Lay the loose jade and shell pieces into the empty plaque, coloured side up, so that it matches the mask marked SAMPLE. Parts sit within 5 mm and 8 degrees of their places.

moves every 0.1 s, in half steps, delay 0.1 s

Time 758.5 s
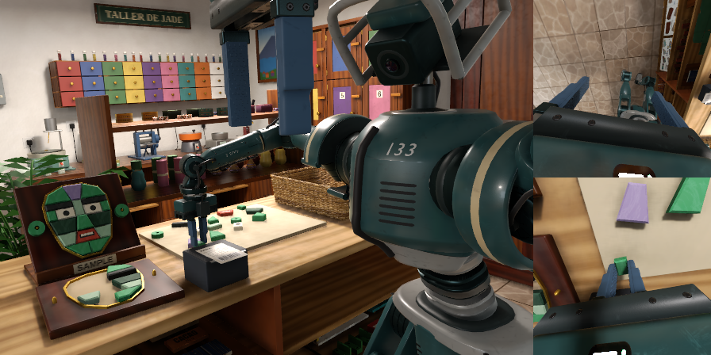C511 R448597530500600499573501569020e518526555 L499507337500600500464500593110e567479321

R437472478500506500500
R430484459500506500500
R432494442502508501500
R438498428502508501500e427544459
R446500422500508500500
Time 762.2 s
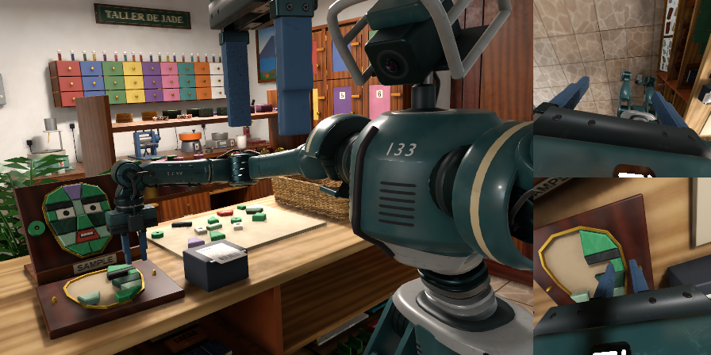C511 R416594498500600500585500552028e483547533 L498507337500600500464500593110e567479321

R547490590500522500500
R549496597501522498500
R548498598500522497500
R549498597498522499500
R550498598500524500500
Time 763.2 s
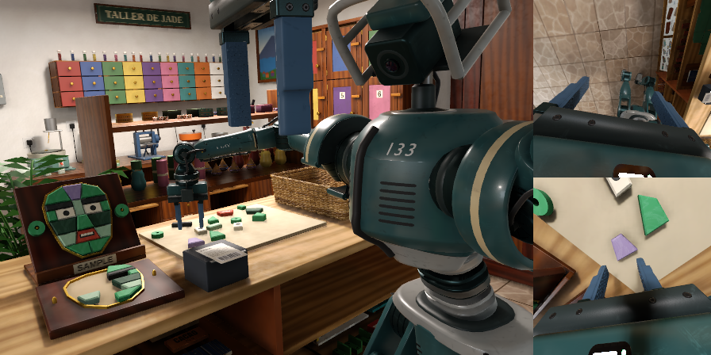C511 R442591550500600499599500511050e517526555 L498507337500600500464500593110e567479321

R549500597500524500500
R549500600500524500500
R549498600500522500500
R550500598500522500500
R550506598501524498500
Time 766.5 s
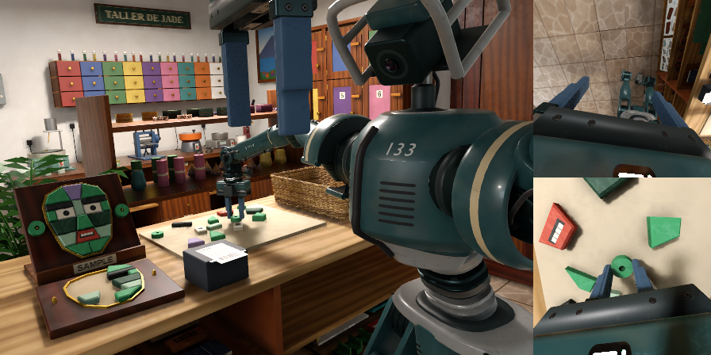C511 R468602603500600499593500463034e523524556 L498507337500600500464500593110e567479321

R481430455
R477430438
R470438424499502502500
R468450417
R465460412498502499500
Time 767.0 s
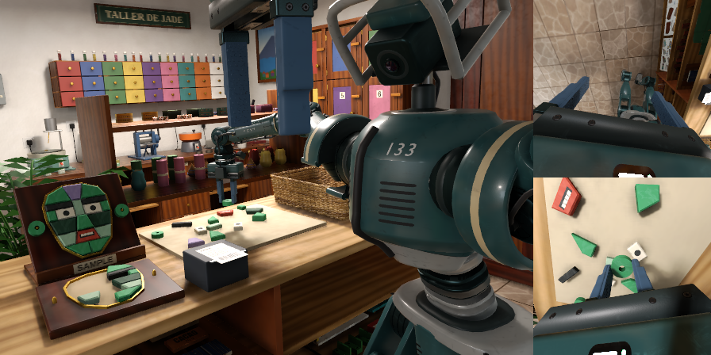C511 R463583589500600500593500463034e530517556 L498507337500600500464500593110e567479321

R464468409498502499500e493498499
R463478405e490504499
R461484404499502502500e482510500
R461492404
R463498405
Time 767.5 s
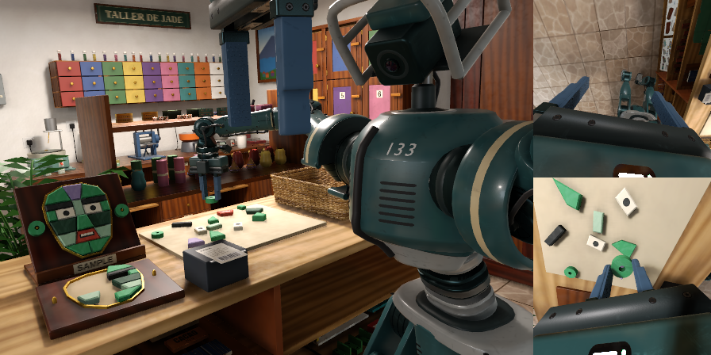C511 R454575567500600500592500462034e528516556 L498507337500600500464500593110e567479321

R461502404
R461502404500502500500
R461502404
R463500405498502499500
R463500405
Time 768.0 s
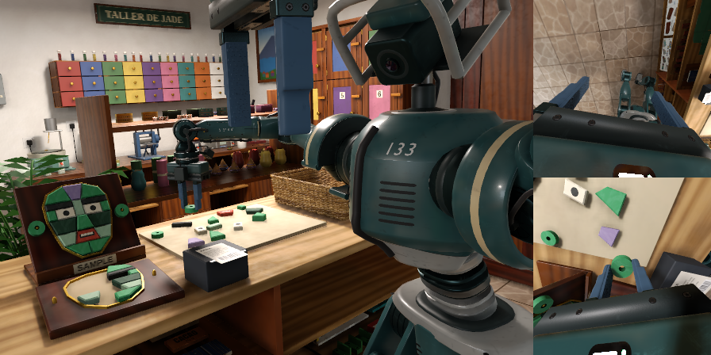C511 R444575540500600500592500460034e516524555 L498507337500600500464500593110e567479321

R463502405500502500500
R462502402
R462500402499502502500
R461502404e430544446
R464508409500502500500e436526445
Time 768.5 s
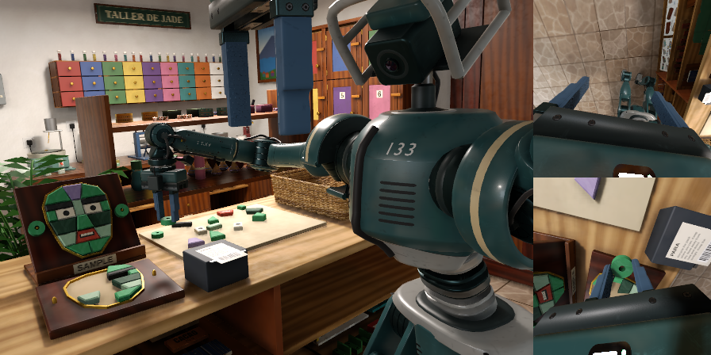C511 R433575510500600499591499459034e496542545 L498507337500600500464500593110e567479321

R473540433e462514465
R486574461
R495584485499502502500
R498574496
R498554499
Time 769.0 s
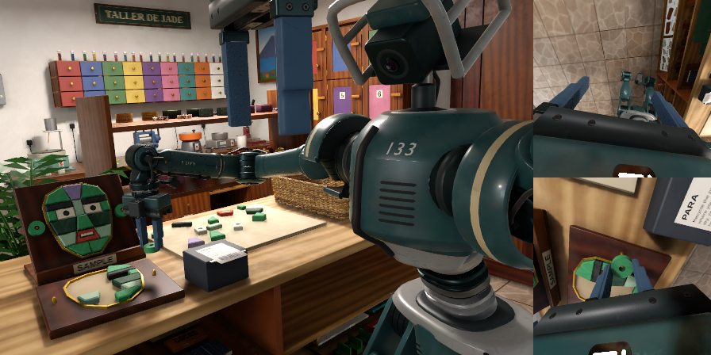C511 R427588495500600500590500457034e487548537 L498507337500600500464500593110e567478321

R500536500
R500518500
hold
hold
hold
R503504500
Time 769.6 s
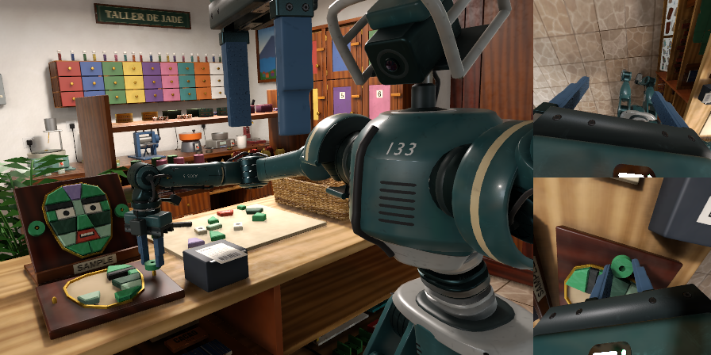C511 R426597494500600499590500457034e488550537 L498507337500600500464500593110e567478321

R503510500
R500514500
R499514502
R500512500
R500510500
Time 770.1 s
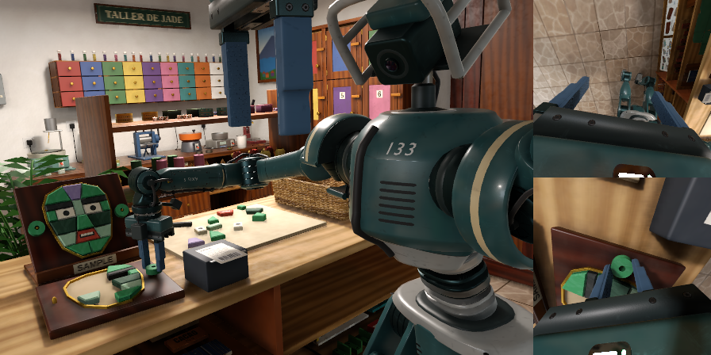C511 R426599494500600499590500457034e489551537 L498507337500600500464500593110e567479321

R500510500
R500508500
hold
hold
R500502500500500500510
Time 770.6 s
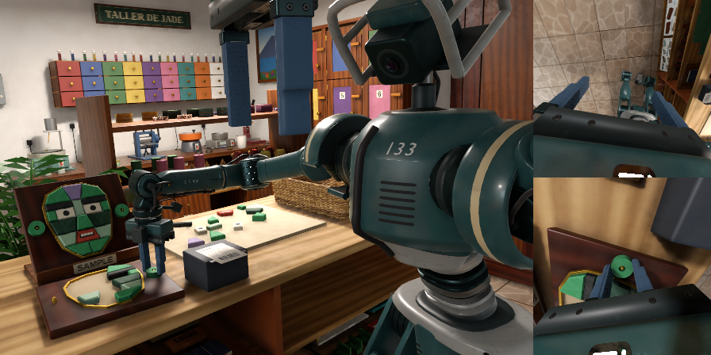C511 R426601494500600499590500457034e489552537 L498507337500600500464500593110e567478321

R500502500500500500509
hold
hold
R500492500
R500480500
R500464500
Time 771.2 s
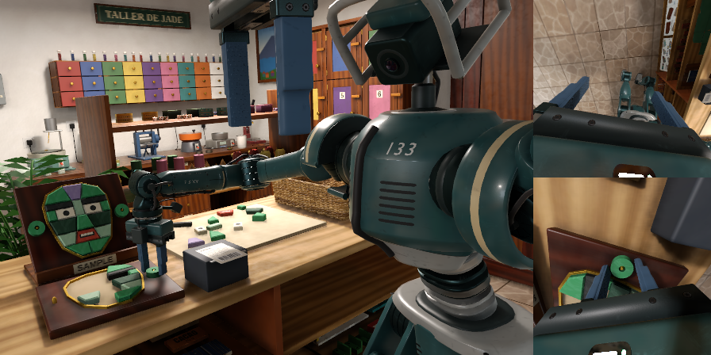C511 R426602494500600499590500457043e489551537 L498507337500600500464500593110e567478321

R500448500500496500500
R500430500500492500514
R502416504501488498500
R505410507501486498500
R505410510500484500500e490470497
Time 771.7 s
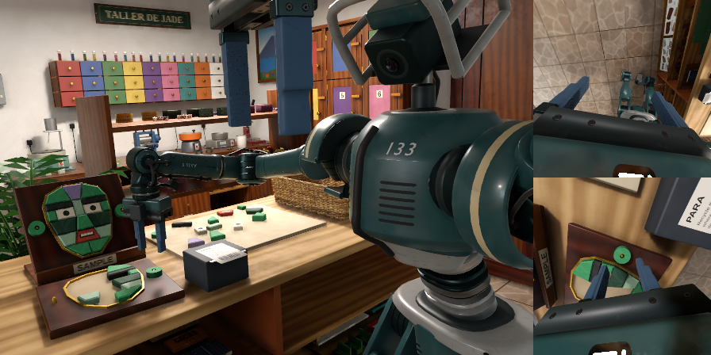C511 R427587495500600500592500461048e487547537 L498507337500600500464500593110e567478321

R514426527501484498500e505462512
R529456559504486498500
R543482582505486497500
R548494591507484498500
R547498596507484498500
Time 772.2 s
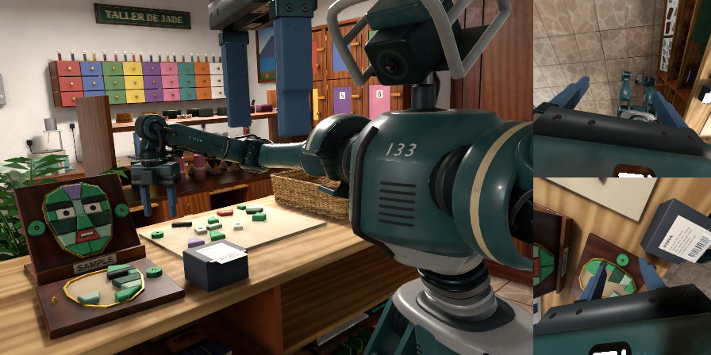C511 R433569507501600502597500476057e493539543 L498507337500600500464500593110e567479321

R546498594507484498500
R546502594507484498500
R546506594506484500500
R544512593507484501500
R541522590508484499500
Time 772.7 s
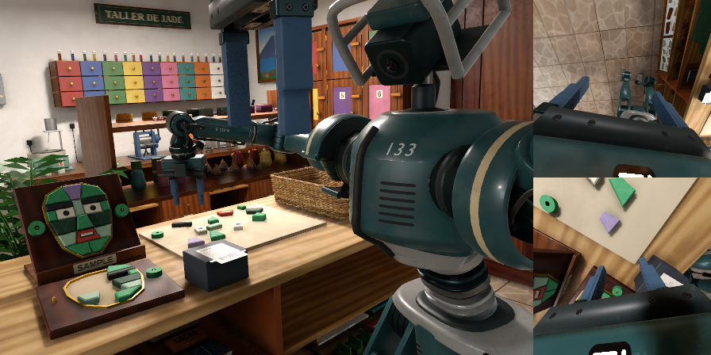C511 R446569533501600509600500491057e515528554 L498507337500600500464500593110e567479321

R538536585507486498500
R533550578506486500500
R528560569504484501500
R524570558504484501500
R518574544504484501500
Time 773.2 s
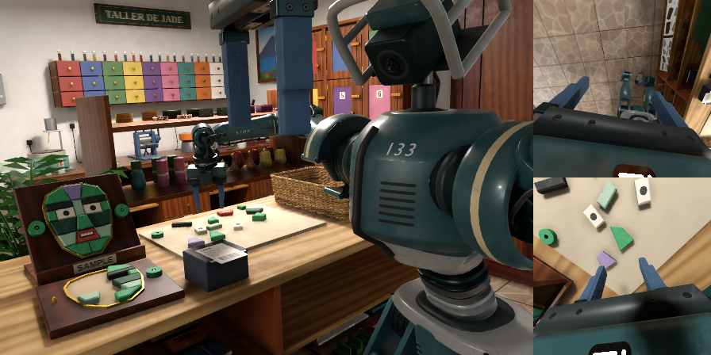C511 R455581556499599514600500506057e530519557 L498507337500600500464500593110e567479321

R508568528503484500500
R503554515501486498500
R500540506500490500500
R500524500502494501500
hold
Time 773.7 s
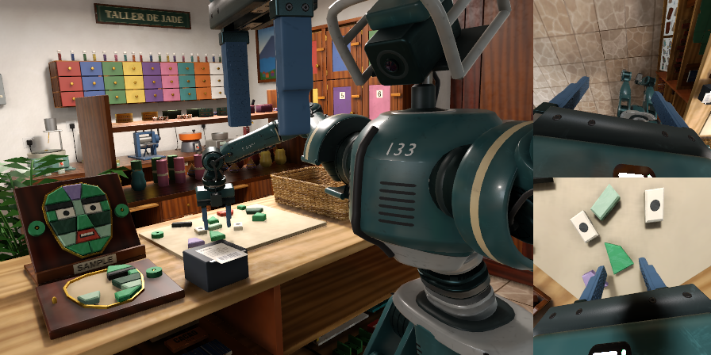C511 R458598563497599516598500520057e531518557 L498507337500600500464500593110e567479321

R500502500500500500500
R500500500
hold
R498506499
R497520500
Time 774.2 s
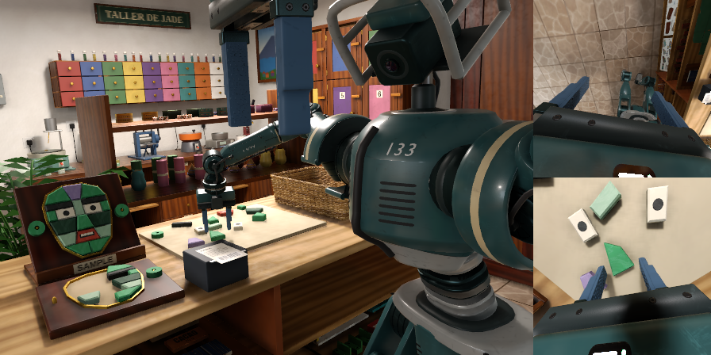C511 R458599563497599516598500521057e530518557 L498507337500600500464500593110e567479321

R499524502
R500518500
R500510500
hold
hold
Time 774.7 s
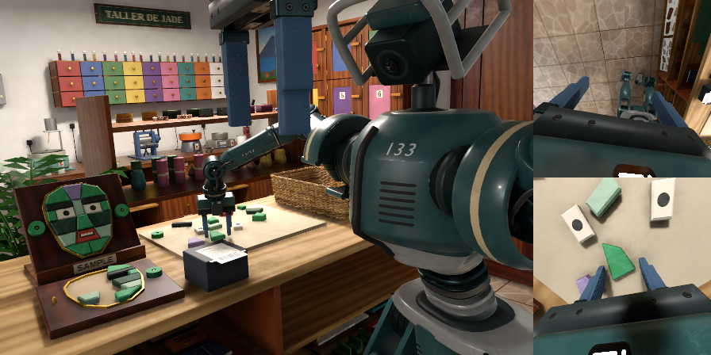C511 R457603563497599516598500521057e529519557 L498507337500600500464500593110e567479321

R500500500500500500460
R500500500500500500460
R500500500500500500460
R500500500500500500460
R500500500500500500490
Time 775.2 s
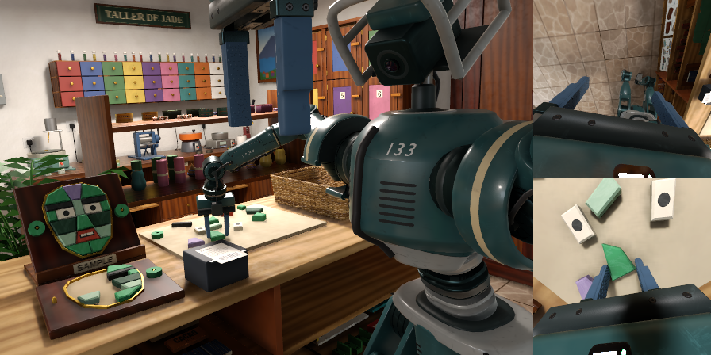C511 R457604563497599516598500521044e529520557 L498507337500600500464500593110e567479321

R500500500500500500490
R500500500500500500490
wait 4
R500492500
R498482499
R489472491500494500500
R476464482500486500500
R461460472500474500500
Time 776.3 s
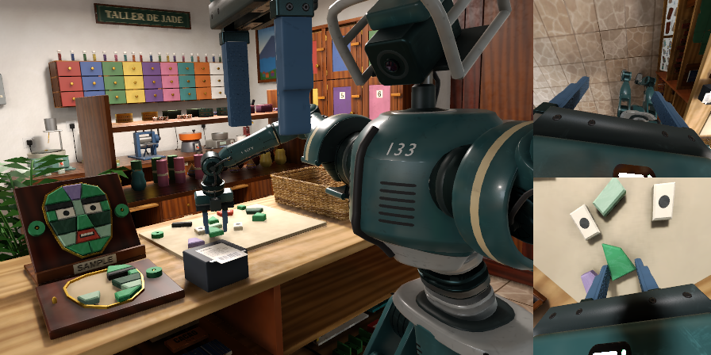C511 R456599561496599516597500524044e529519557 L498507337500600500464500593110e567479321

R450462463500466500500e474520499
R444468458500462500500e467528498
R442472454500462500500e461530496
R442478454500462500500
R441482452500462500500
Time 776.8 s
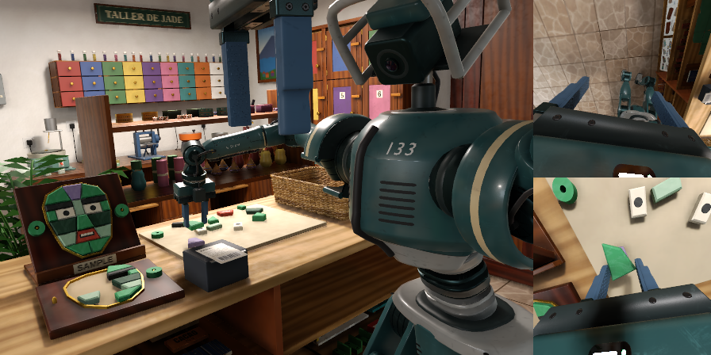C511 R443590552492599514586500551044e521525556 L498507337500600500464500593110e567478321

R441486449500462500500
R440488447502462501500
R440492447502462501500
R440494447499462502500
R443496446499462502500
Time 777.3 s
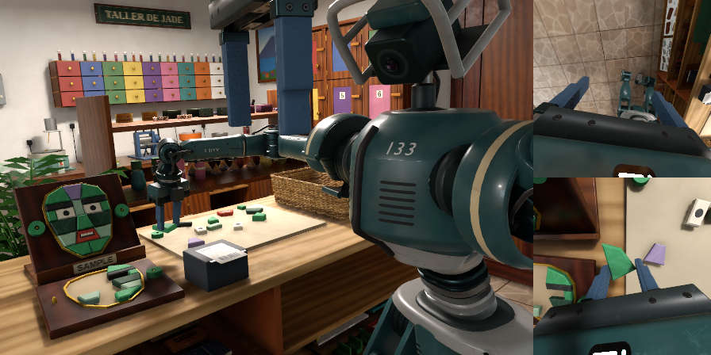C511 R427586538487599511561499579044e507533551 L498507337500600500464500593110e567478321

R443498446500462500500
R445502445500462500500
R443502444502462501500
R445504445502462501500
R446504443499462502500
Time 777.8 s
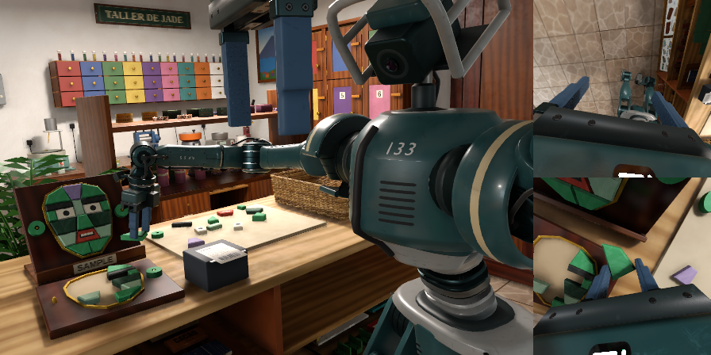C511 R409586521484599505525500597044e491541542 L498507337500600500464500593110e567478321

R449506443499462502500
R449508443500462500500
R449510443500462500500
R450512444500462503500
R453516447500462503500
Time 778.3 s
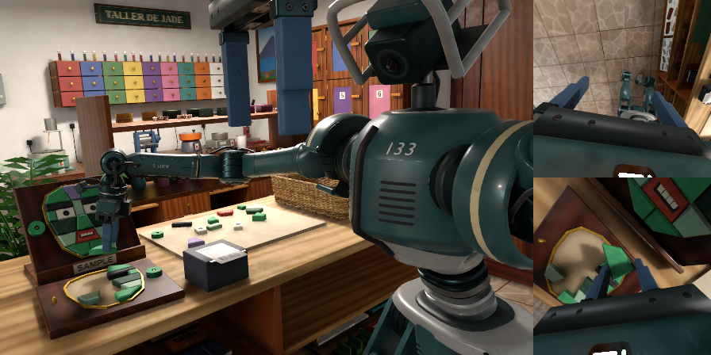C511 R395588505483599498488500599044e478545527 L498507337500600500464500593110e567478321

R456518447500462500500
R465522452500462500500
R473524461499462502500
R484522473499466502500
R494516482502470501500
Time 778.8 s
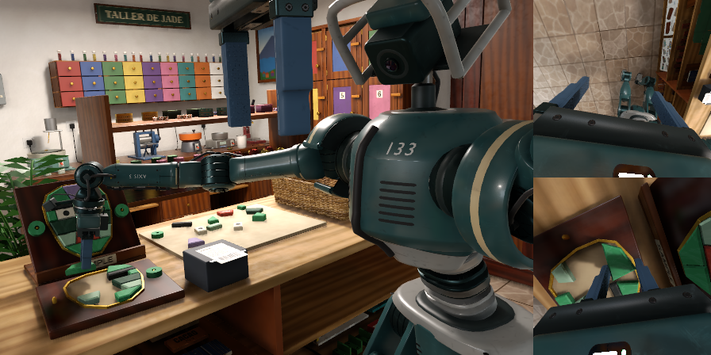C511 R385594492485598491453501588044e468545510 L498507337500600500464500593110e567478321

R499510492502482501500
R501504498500494500500
hold
hold
R501504498
R501508498
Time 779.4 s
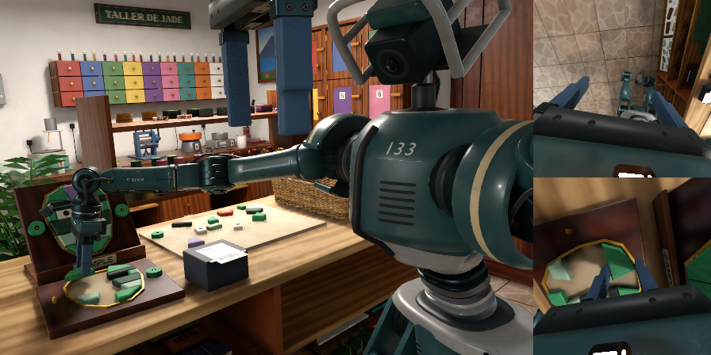C511 R385596490485598490443500582044e467546507 L498507337500600500464500593110e567478321

R501512498
R500514500
R500512500
R500510500
R500510500
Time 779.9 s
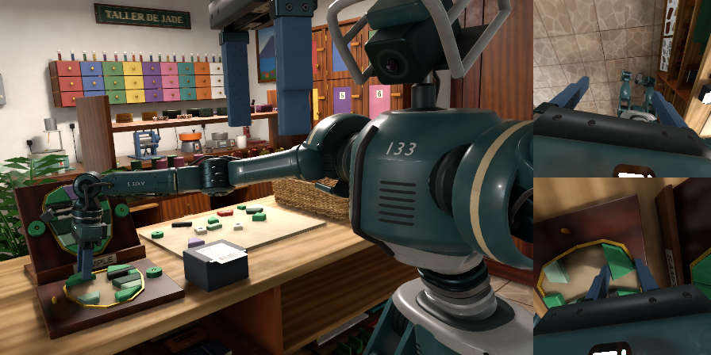C511 R385599490485598490444500583044e468547507 L498507337500600500464500593110e567478321

R500508500
hold
R500504500
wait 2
R500504500500500500510
R500504500500500500506
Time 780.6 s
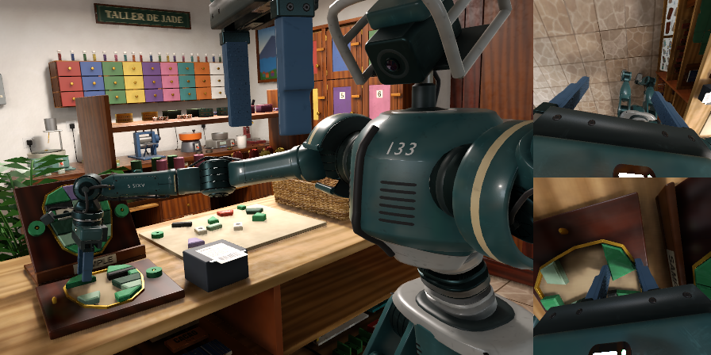C511 R385600490485598490444500583044e468547507 L499507337500600500464500593110e567478321

hold
hold
R500494500
R500482500
R509470511
R526460528500500497500
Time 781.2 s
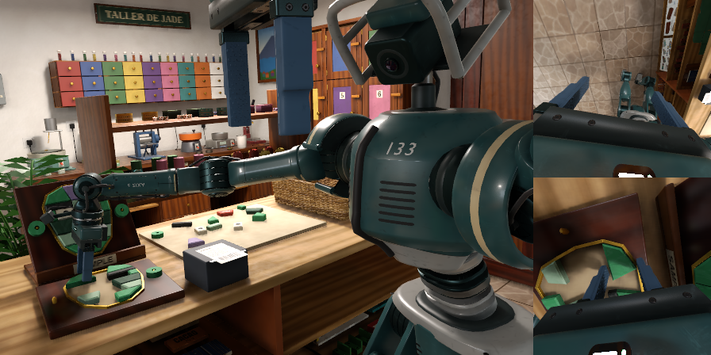C511 R385600490485598490444500583050e468547507 L498507337500600500464500593110e567478321

R542456549501502496507
R556458564504504495500
R564466573504506495500
R569474577502506494500
R570482578501504493500
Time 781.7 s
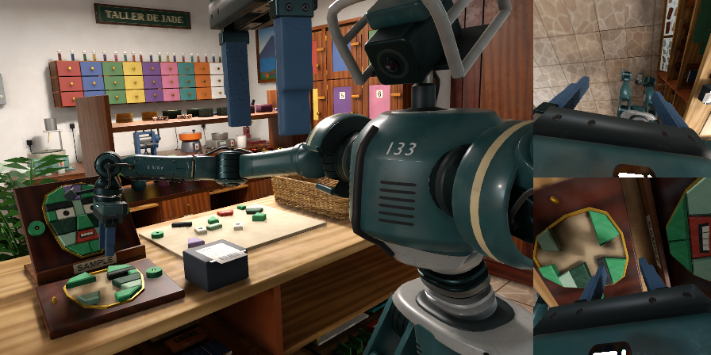C511 R397589504488599493446499584057e477544526 L498507337500600500464500593110e567478321

R572490579502504494500
R572496579502504494500
R573500578504504493500
R571504577504506493500
R571510577502506494500
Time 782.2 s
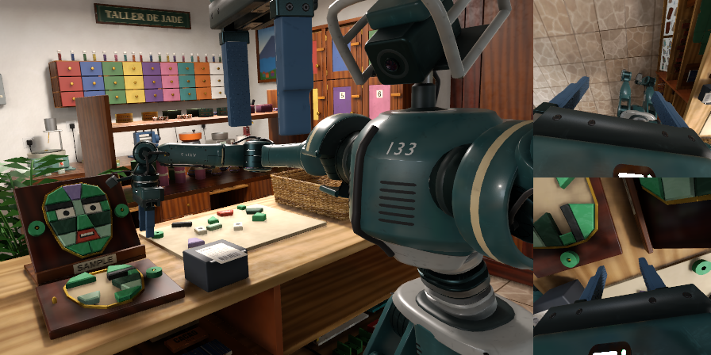C511 R415586524492600495449500586057e494540544 L498507337500600500464500593110e567478321

R571516577501504493500
R570524575502504491500
R561530568502504494500
R548536554503504497500
R534536537503504497500
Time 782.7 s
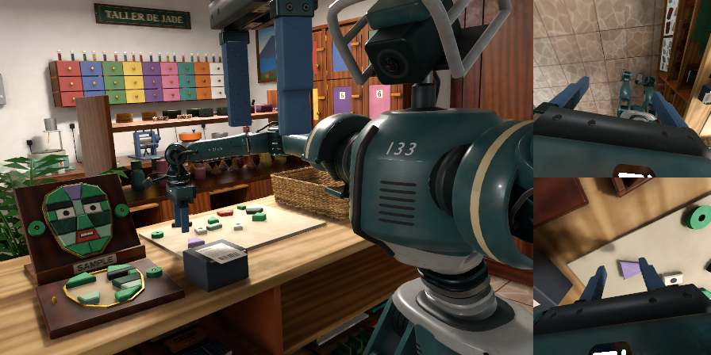C511 R436592547498600498454501589057e512530554 L498507337500600500464500593110e567478321

R518532518500504497500
R508522506
hold
hold
hold
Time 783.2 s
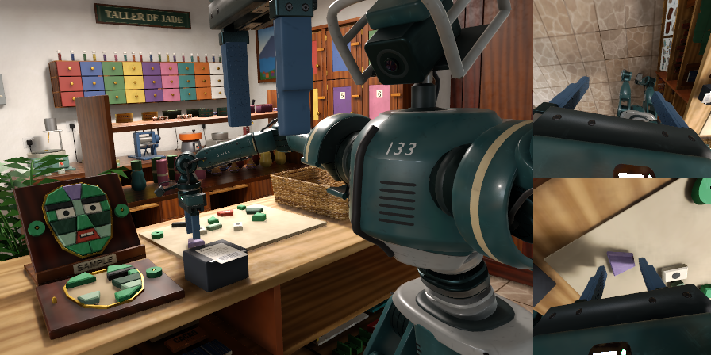C511 R441599552500600499456501590057e515528554 L498507337500600500464500593110e567478321

hold
R500512500
R500524500
R500524500
R500516500
hold
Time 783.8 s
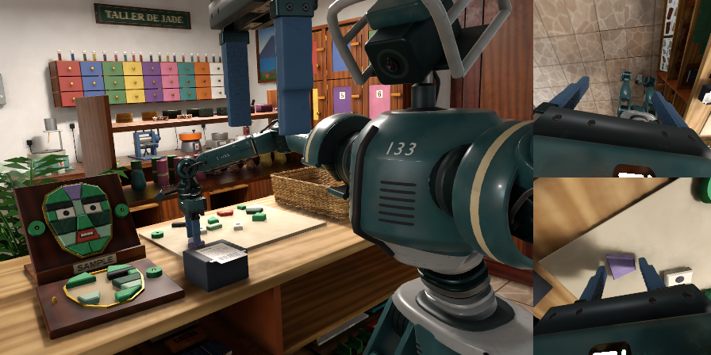C511 R441603552500600499456501590057e514529554 L498507337500600500464500593110e567478321

hold
R500500500502500501460
R500500500502500501460
R500500500500500500460
R500500500498500499460
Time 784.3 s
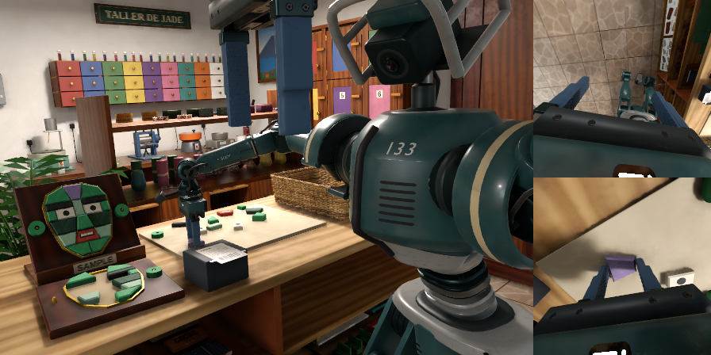C511 R441604552500600500456500590045e514529554 L498507337500600500464500593110e567478321

R500500500500500500490
R500502500500500500490
R500502500500500500490
hold
hold
hold
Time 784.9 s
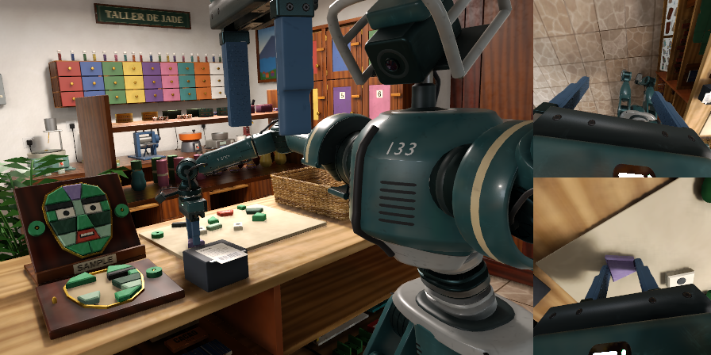C511 R441604552500600499456500590044e514529554 L499507337500600500464500593110e567478321

hold
R500496500
R500490500
R497482497500506500500
R494474492500514500500
R489470488500524500500
R486470485500534500500
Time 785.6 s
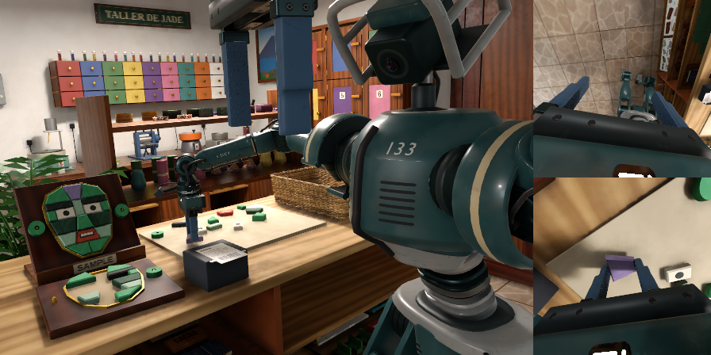C511 R440599551500600499463501593044e514528554 L498507337500600500464500593110e567478321

R483472480500538500500
R481476479500538500500
R480478477500538500500
R478480476500538500500
R477484475500538500500
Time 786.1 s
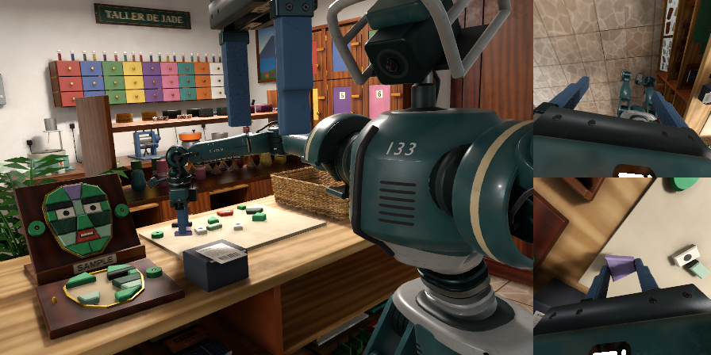C511 R435592545500600499499501600044e511531553 L498507337500600500464500593110e567478321

R477486475500538500500
R477486472502538501500
R477488472502538501500
R477490472500538500500
R477490472500540500500
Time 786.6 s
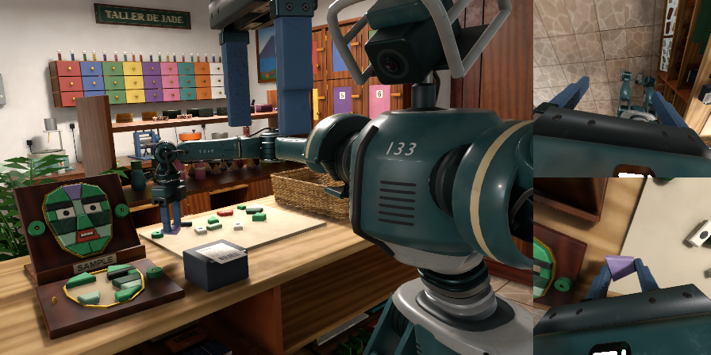C511 R429588538499600500535500594044e504535550 L498507337500600500464500593110e567478321

R475492471500540500500
R475494471500538500500e472508484
R477496472500538500500
R477494472500538500500
R475498471500538500500
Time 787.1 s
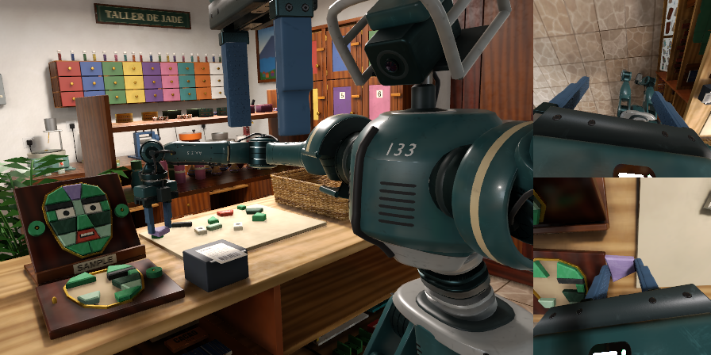C511 R422586530500600500567500574044e496539545 L498507337500600500464500593110e567479321

R475498471500538500500
R475498471500538500500
R475500471500538500500
R477500472500538500500
R475500471502538501500
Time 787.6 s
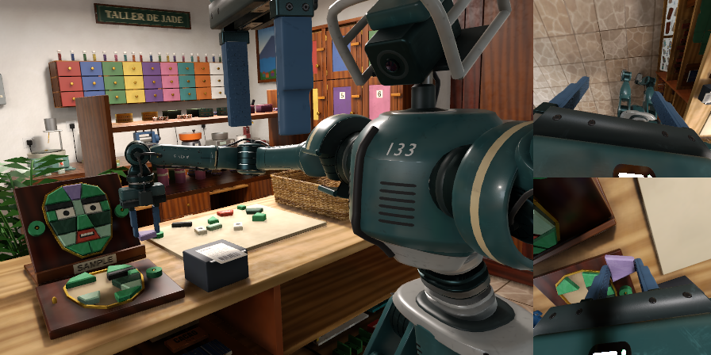C511 R415586522500600500589500545044e489542539 L498507337500600500464500593110e567479321

R475502471502538501500
R475504471499538502500
R475502471499538502500
R475502471500538500500
R477504472500538500500
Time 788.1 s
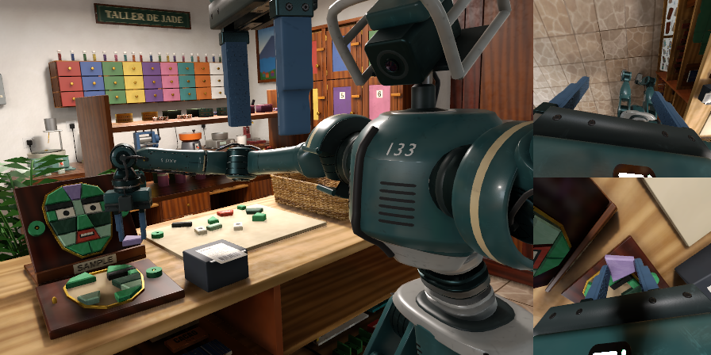C511 R408587514500600500600500510044e482544532 L498507337500600500464500593110e567479321

R477506472500538500500
R475506471500536500500
R475506471500536500500
R477508472500538500500
R477510472502538501500
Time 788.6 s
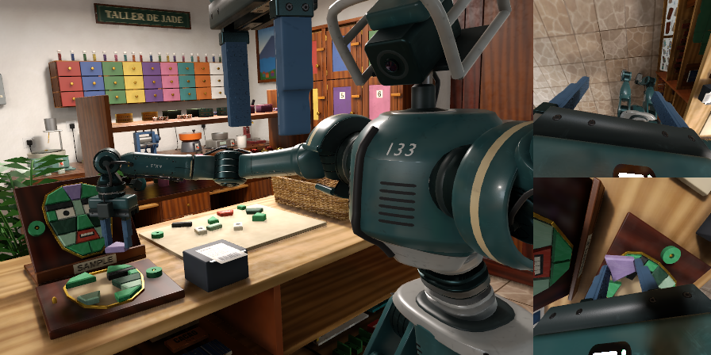C511 R402588506501600499597499477044e475545522 L498507337500600500464500593110e567479321

R477510472502538501500
R477512472500538500500
R477516475500538500500
R478516476499538502500
R483518480499538502500
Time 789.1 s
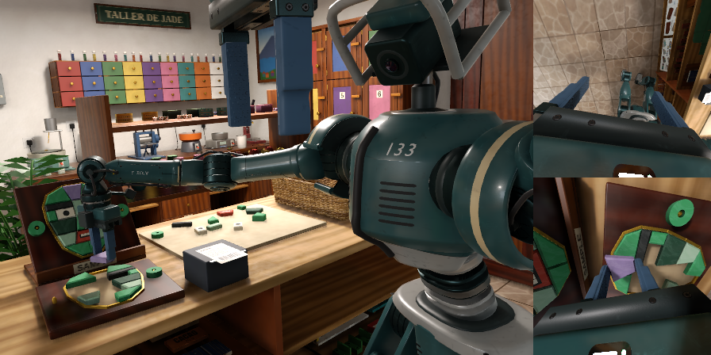C511 R395592498500600500580499440044e469545512 L498507337500600500464500593110e567479321

R487518484500538500500
R492516491502534501500
R495512496502530501500
R500506500500518500500
hold
